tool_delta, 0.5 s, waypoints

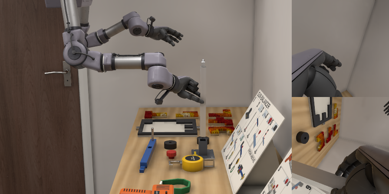R 204 416 1706, 87 50 -7, 7 0 100, 24, tips 15 27 124, 22 65 125, 5 65 125, -12 43 55, -28 40 51. L 149 236 2259, 79 58 -19, -38 22 -90, 96, tips 15 12 123, 26 -105 124, 5 -106 125, -16 -106 122, -40 -102 103. Base. Camera 650, -1 23 97, 100 3 0

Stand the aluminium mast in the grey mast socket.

R509500506500500500485t505538483i498479493m500481490r500499501l500499501 L500500500 B500500500
